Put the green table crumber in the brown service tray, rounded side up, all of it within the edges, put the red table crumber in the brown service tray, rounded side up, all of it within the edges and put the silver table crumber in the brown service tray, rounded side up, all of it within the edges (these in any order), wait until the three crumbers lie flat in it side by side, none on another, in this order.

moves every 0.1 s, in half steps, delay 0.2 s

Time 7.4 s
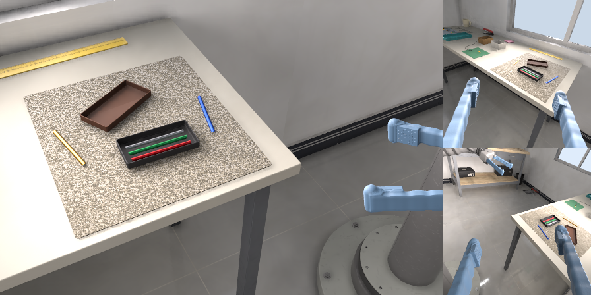C544 R560585498478541412407465506124e628621560 L550603351413528541544506590124e687607332

hold
L492504506499502498500
L478510518498504494490
L457518535496510488500
L436526552492514484477
L416536571490518478500
L399544585487522474465
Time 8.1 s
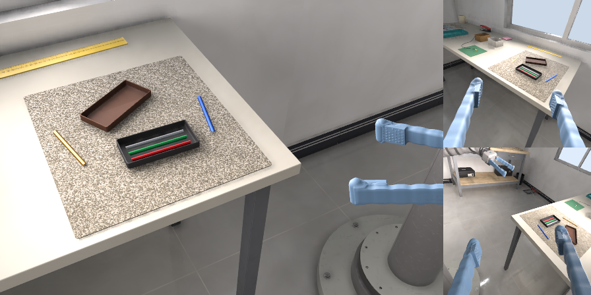C544 R560585498478541412407465506124e628621560 L546604354416532543547506588109e683606329

L389548592486524473500e321472442
L388550591484524474500e312490475
L388550591483524475477e312506506
L385552593484526477500e309510531
L382554599482528478483e309506550
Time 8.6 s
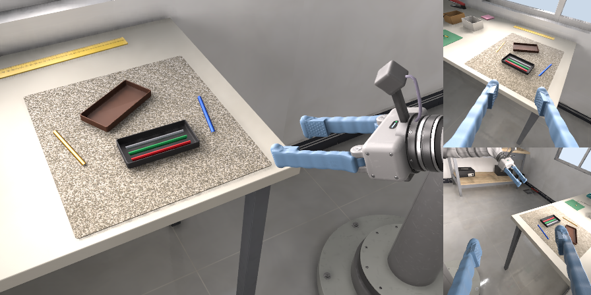C544 R560585498478542412407465506124e628621560 L525614372430549552561504579058e652601316

L380558600482528478500
L383562600481530480500
L384568599481530480500
L391572594481530482500
L402574585480530485500
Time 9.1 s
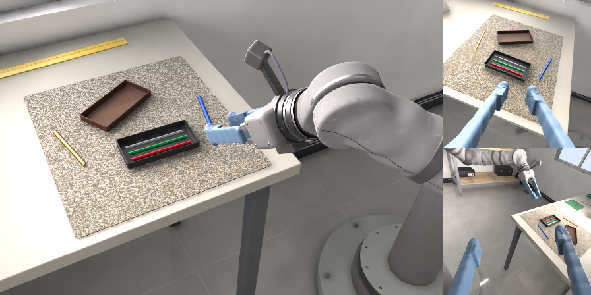C544 R560585498478542412407465506124e628621560 L501626391450565557576502565031e614602326

L419570571483528488500
L437564556484524490500
L454554542488518492500
L468542531491514495500
L480530519
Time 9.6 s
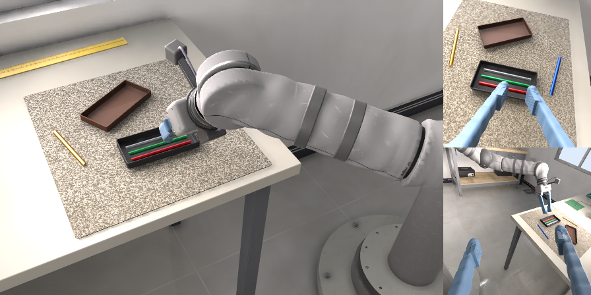C544 R560585498478542412407465506124e628621560 L483640406469576557587500549031e586595345

hold
L494506505498502501500
hold
hold
hold
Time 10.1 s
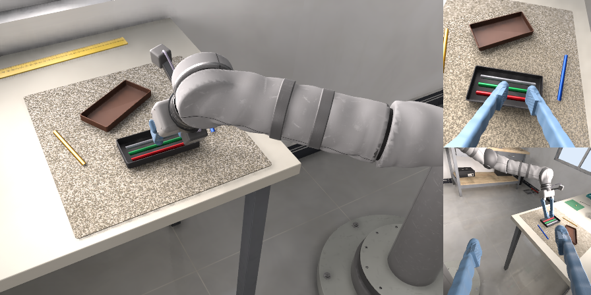C544 R560585498478541412407465506124e628621560 L480645409473579556590500544031e579592354

L501512502
L500524503
L501530504
L500528503
L503518500
